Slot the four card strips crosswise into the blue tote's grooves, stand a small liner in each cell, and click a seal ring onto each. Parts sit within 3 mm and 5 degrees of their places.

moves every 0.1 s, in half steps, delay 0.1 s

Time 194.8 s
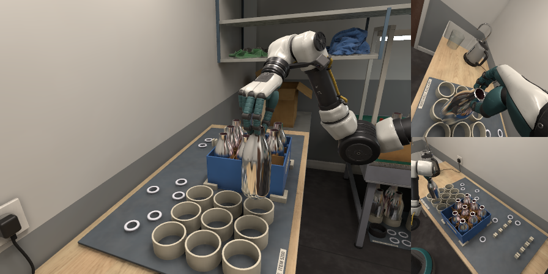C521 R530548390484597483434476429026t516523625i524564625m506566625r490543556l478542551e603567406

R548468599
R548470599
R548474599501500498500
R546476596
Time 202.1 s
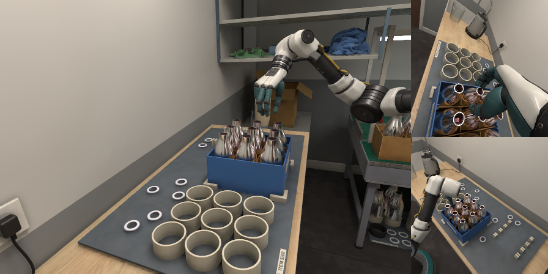C521 R550554445494600493427491433043t515518625i524576626m506576626r490540566l478539559e631552442

B491473518
B489470519
B489468521
B488466522
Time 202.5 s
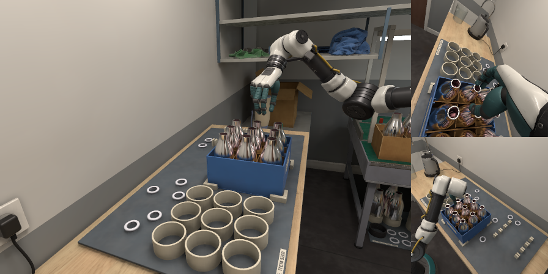C521 R549554450495600493431491429043t515518625i524576626m506576626r490540566l478539559e629552451

B488464524
B487462525
B487461526
B486460527
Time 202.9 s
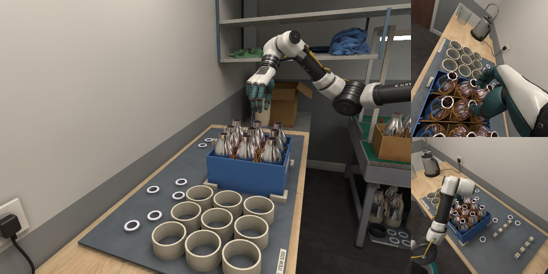C521 R546554457495600493436491424043t515518625i524576626m506576626r490540566l478539559e626552464

B486459527
B486457528
B486456528
B485456529
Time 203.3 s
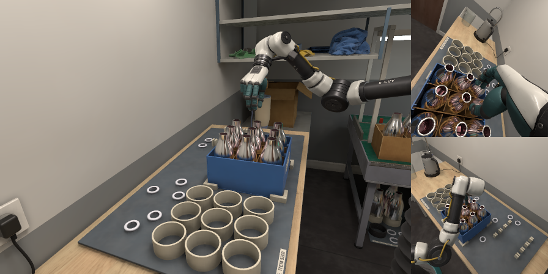C521 R542554465496600492442491419043t515518625i524576626m506576626r490540566l478539559e621552477

B485456529
B485456529
B485456529
B485457529
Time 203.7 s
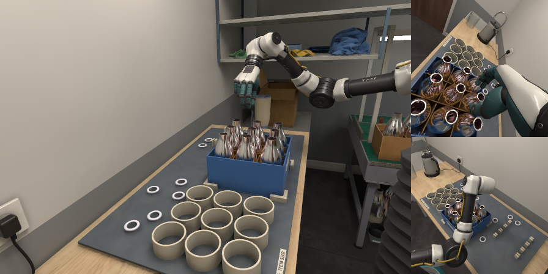C521 R537554472496600492450491414043t515518625i524576626m506576626r490540566l478539559e615552492

B486458528
B486458527
B487460526
B487461526
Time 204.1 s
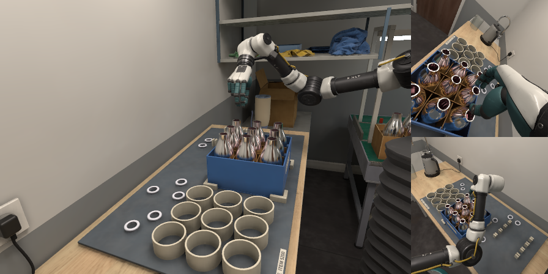C521 R532554479497600492457491410043t515518625i524576626m506576626r490540566l478539559e608552505

B487463525
B488464524
B489467522
B489469520
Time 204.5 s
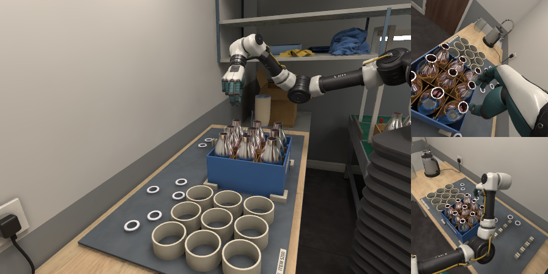C521 R527554485498600491464491407043t515518625i524576626m506576626r490540566l478539559e601552517

B490472519
B491474517
B492477515
B493479514
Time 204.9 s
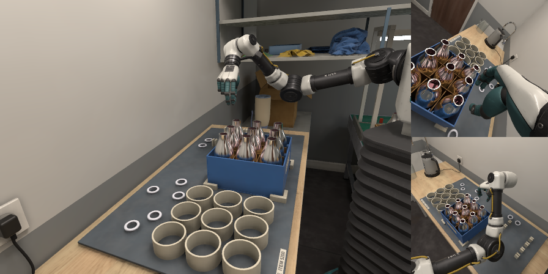C521 R524554489498600491469491405043t515518625i524576626m506576626r490540566l478539559e595552525

B494483512
B495486509
B496489507
B497492506
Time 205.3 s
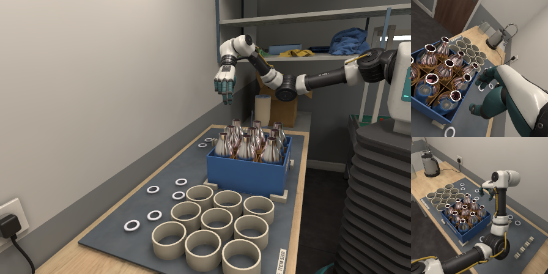C521 R521554491499600491472491404043t515518625i524576626m506576626r490540566l478539559e591552530

B498495504
hold
hold
hold
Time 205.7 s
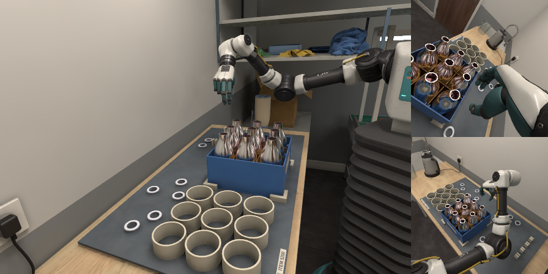C521 R520554492499600491473491404043t515518625i524576626m506576626r490540566l478539559e590552531

Rm500499499
Rt500496500i499505501m500494497
Rt500487501i496515501m499479485
Rt500477500i494524500m499473469
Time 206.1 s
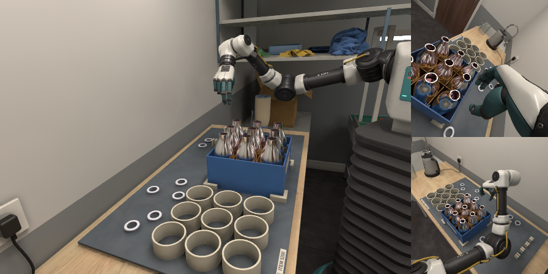C521 R520554491499600491473491404045t515516625i523579626m506572623r490540566l478539559e590552531

Rt501475498i494523497m500476457
Ri495514496m501488470
Rt500492498i497505498
Rm500499494
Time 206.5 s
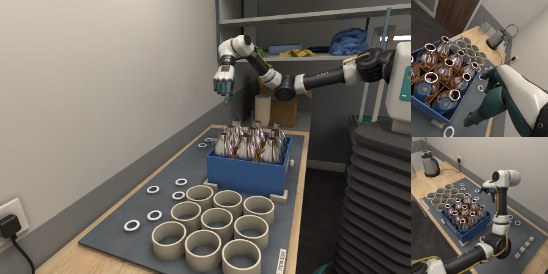C521 R520554492499600491473491404068t516489624i516602625m506543580r490540566l478539559e590552531

Rm500501495
R503496499t500506501i500492501
R501492503t500511501i500488501
R498494511502502501500t500514501i500489500
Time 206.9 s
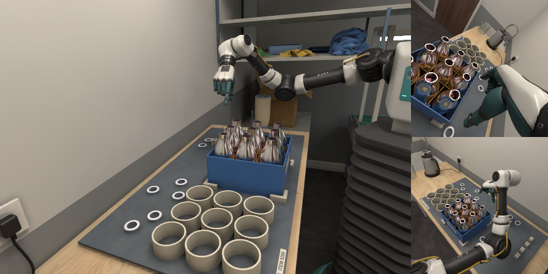C521 R520554492499600491473491404064t515492624i515598626m506544574r490540566l478539559e590552531

R493522519503504499500t500512497i500494498
R489556529506506499500t500511491i500492488
R485584535506506499500t500511486i500490486
R484594537504506500500t501508497i500497501m500500499l501500500
